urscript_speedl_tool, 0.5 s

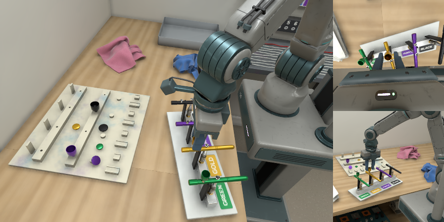R 112 402 320, -1 100 0, 6 0 100, 30. Base. Camera 1341, 7 70 71, 100 -9 0

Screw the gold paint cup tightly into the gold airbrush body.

speedl(in_tool([-0.001, 0.000, 0.000, 0.00, -0.01, -1.75]), a=5)
rq_move(185)
set_base([0.000, 0.000, 0.000])
